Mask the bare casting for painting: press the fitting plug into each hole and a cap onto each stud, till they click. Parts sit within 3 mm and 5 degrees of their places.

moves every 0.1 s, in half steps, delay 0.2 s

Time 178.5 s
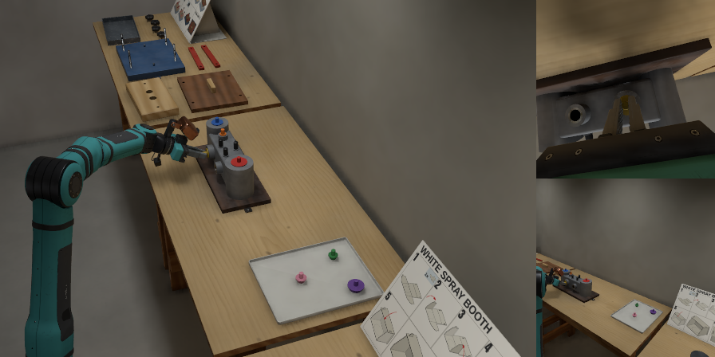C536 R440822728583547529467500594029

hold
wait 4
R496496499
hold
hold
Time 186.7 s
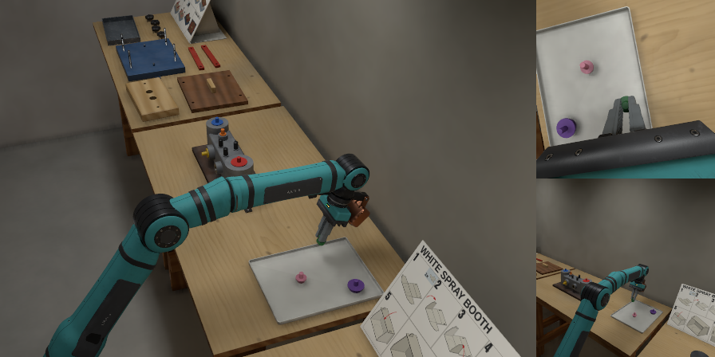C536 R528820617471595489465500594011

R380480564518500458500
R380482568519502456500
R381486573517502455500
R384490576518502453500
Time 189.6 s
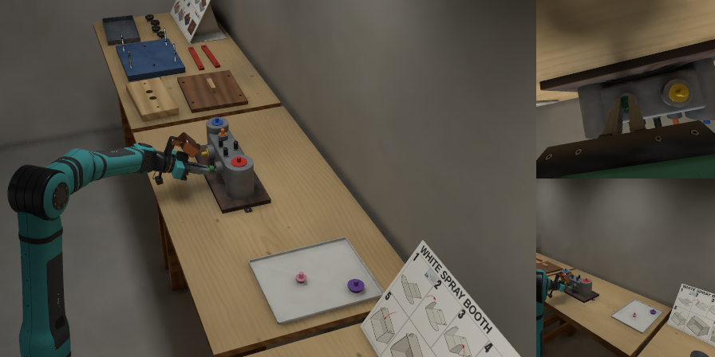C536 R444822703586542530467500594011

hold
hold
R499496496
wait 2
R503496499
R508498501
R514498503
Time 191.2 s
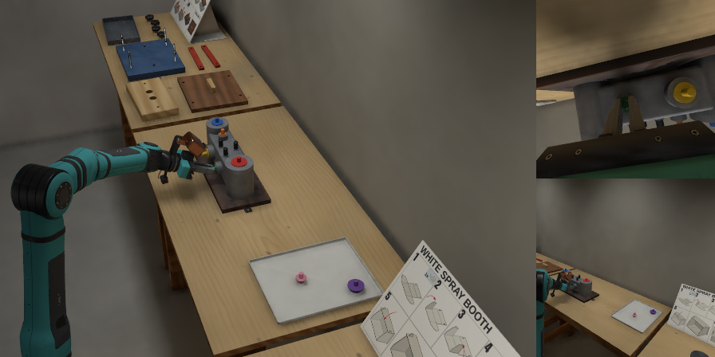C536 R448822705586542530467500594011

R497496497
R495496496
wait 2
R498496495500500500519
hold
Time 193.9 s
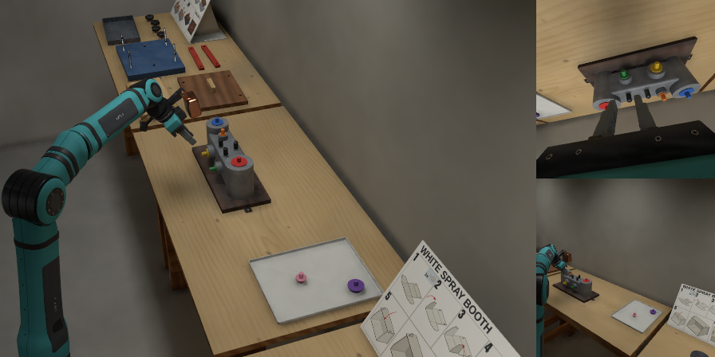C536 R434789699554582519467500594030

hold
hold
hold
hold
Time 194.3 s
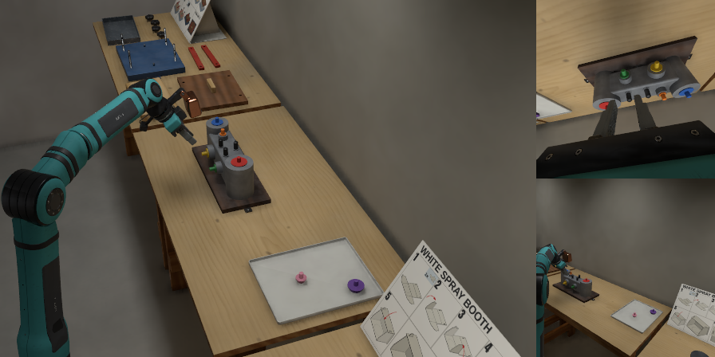C536 R434789699554582519467500594030

hold
hold
hold
hold
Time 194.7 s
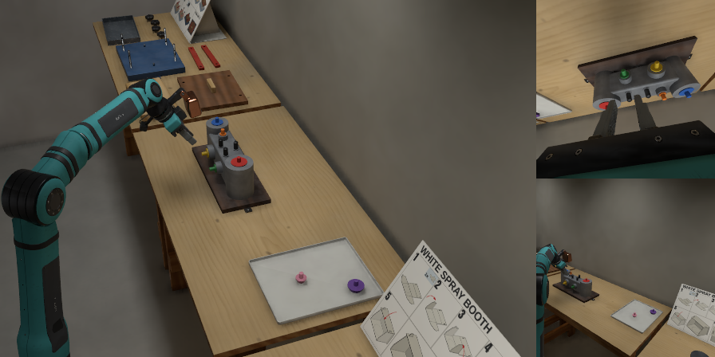C536 R434789699554582519467500594030

done
